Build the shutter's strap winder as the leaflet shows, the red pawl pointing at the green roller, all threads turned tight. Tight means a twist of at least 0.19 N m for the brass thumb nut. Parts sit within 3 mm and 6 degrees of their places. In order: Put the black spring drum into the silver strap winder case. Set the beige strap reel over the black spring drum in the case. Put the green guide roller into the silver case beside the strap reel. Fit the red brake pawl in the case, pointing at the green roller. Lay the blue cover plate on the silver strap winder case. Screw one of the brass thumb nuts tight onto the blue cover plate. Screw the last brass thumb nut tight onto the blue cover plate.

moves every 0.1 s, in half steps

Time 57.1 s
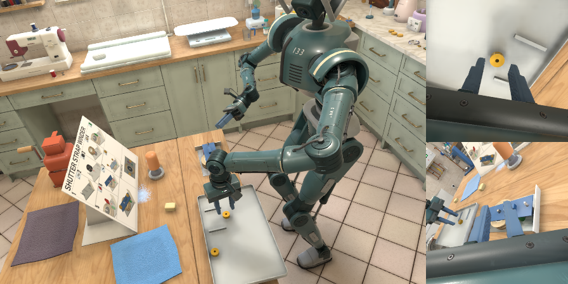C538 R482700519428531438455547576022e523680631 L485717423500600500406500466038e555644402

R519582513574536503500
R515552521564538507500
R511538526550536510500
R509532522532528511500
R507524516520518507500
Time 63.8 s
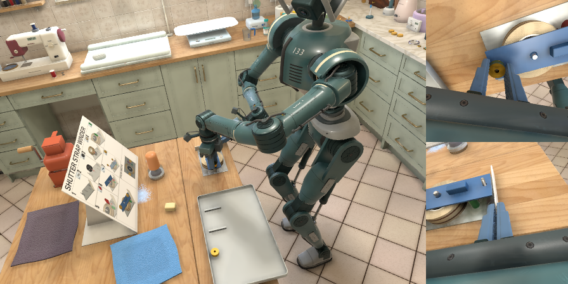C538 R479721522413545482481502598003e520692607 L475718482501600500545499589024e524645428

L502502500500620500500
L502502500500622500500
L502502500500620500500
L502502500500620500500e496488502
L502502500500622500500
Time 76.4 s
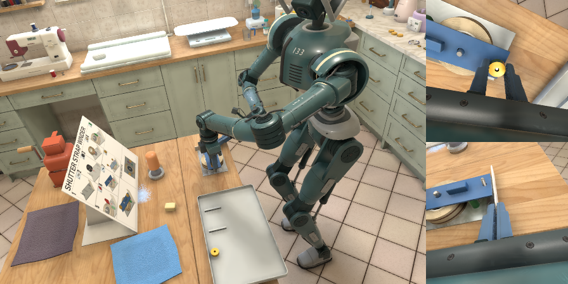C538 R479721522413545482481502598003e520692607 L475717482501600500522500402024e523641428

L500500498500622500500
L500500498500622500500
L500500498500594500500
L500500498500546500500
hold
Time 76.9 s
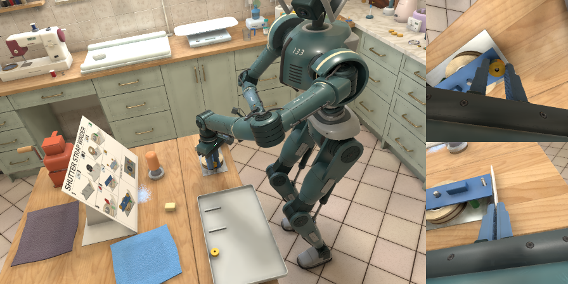C538 R479721522413545482481502598003e520692607 L475717482501600500439501421024e522640428

hold
L500500498500500500510
L500500498500500500507
hold
hold
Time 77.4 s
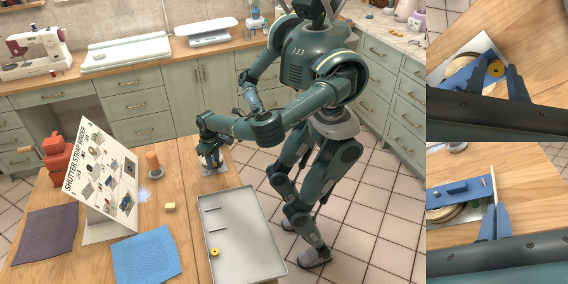C538 R479721522413545482481502598003e520692607 L475718481501600500438501422031e523640428

L500500502500490500500
L500500502500450500500
L500500502500406500500
L500500500500384500500
L500500500500378500500
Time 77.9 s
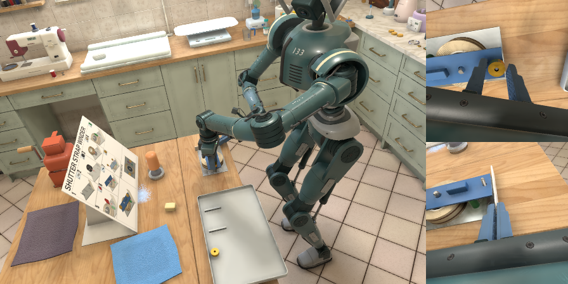C538 R479721522413545482481502598003e520692607 L475718481501600500491500400031e523641428

L500500500500378500500
L500500500500378500500e500498500
L500500500500378500500
L500500500500380500500
L500500500500378500500
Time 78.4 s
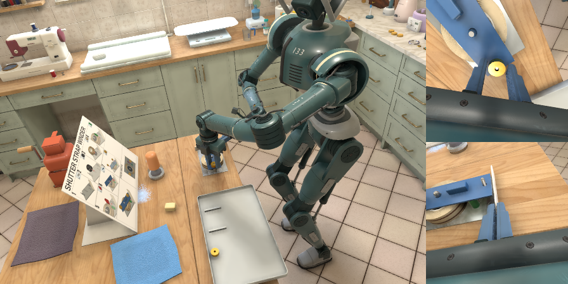C538 R479721522413545482481502598003e520692607 L475717481501600500586500449031e523642428

L500500500500380500500
L500500500500378500500
L500500500500378500500
L500500500500378500500
L500500500500378500500e500500500
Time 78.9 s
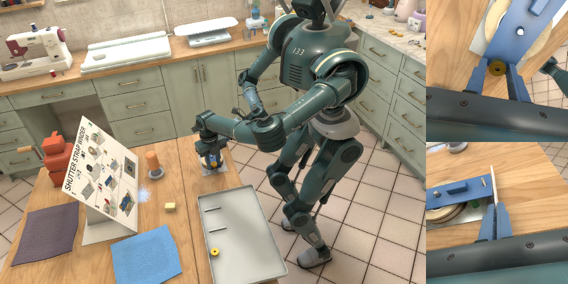C538 R479721522413545482481502598003e520692607 L475717481501600500583499555031e524644428

L500500500500378500500
L500500502500380500500
L500500502500378500500
L500500500500378500500
L500500500500380500500
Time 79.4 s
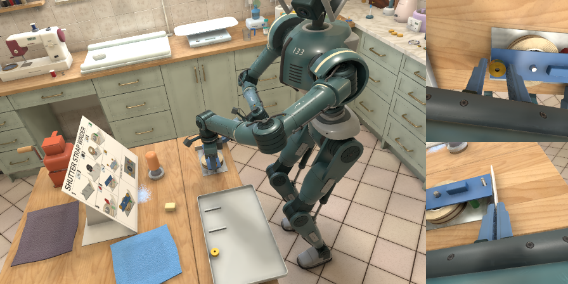C538 R479721522413545482481502598003e520692607 L475717481500600501486500599031e524645427

L500500500500378500500
L500500500500378500500
L500500500500388500484e500502500
L500502500500428500500
L500500502500474500500
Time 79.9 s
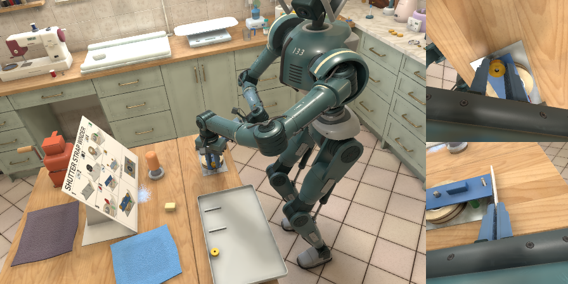C538 R479721522413545482481502598003e520692607 L475718481500600501410500544024e524647427

L500500500
L500500500500508500500
L500500500500550500500
L500500500500594500500
L500500500498616500500
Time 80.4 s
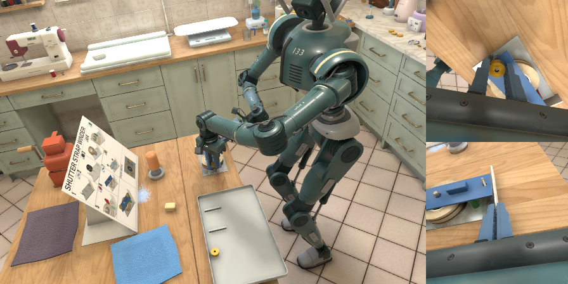C538 R479721522413545482481502598003e520692607 L475718481500600501430500571023e524646427

L500500500498620500500
L500500500500620500500
L502500500500620500500
L502500498500622500500
L502500498500622500500
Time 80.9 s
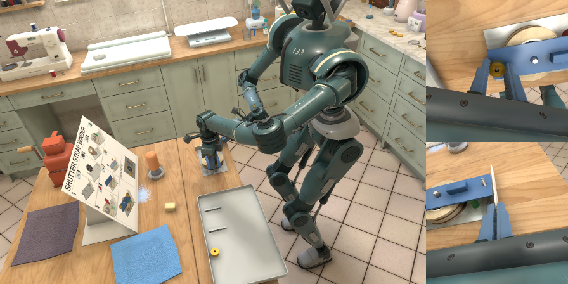C538 R479721522413545482481502598003e520692607 L475718482500600501534499594023e524645427

L500500498498620500500e496486502
L500500498498622500500
L500500498498622500500
L500500498500622500500
L500500496500622500500
